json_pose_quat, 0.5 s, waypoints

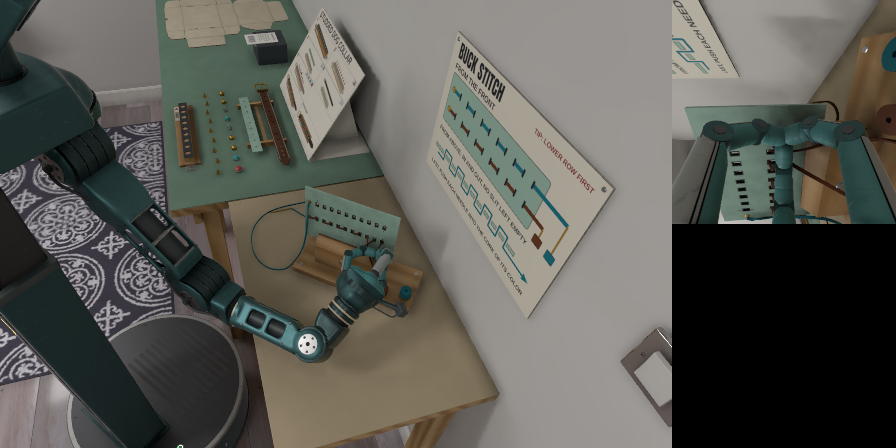R 381 -493 126, 98 17 -7, -15 48 -87, 0, tips 0 -5 137, 6 4 138, -10 6 137. Base. Camera -194 -753 889, 56 37 -74, 59 -81 4
{"arm": {"position": [0.381, -0.493, 0.126], "rotation": [0.616, -0.421, 0.599, -0.290], "gripper": 0.000, "thumb": [0.000, -0.005, 0.137], "index": [0.006, 0.004, 0.138], "middle": [-0.010, 0.006, 0.137]}, "base": [0.000, 0.000, 0.000]}

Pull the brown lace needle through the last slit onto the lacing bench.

{"arm": {"position": [0.295, -0.576, 0.237], "rotation": [0.388, -0.528, 0.624, -0.426], "gripper": 0.004, "thumb": [0.000, 0.008, 0.126], "index": [-0.012, -0.007, 0.119], "middle": [0.006, -0.004, 0.122]}}
